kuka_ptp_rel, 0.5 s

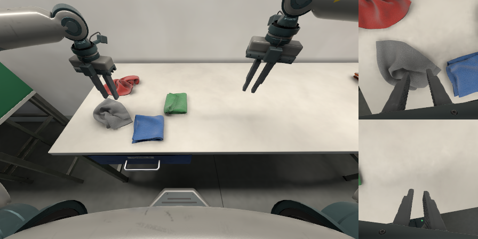R joints 124 51 -109 114 -68 89 -101, 519 -279 990, 0 0 -100, -34 -94 0, 22. L joints 115 53 -106 113 104 -90 50, 540 305 933, 0 3 -100, -14 -99 -3, 39. Torso joints 570. Base. Head 0 52. Camera 130 0 1288, 61 0 -79, 0 -100 0

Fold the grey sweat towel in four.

L: PTP_REL {A1 -0.95, A2 -2.37, A3 -1.95, A4 3.80, A5 -1.35, A6 2.32, A7 20.44}
L: GRIP(35.7)
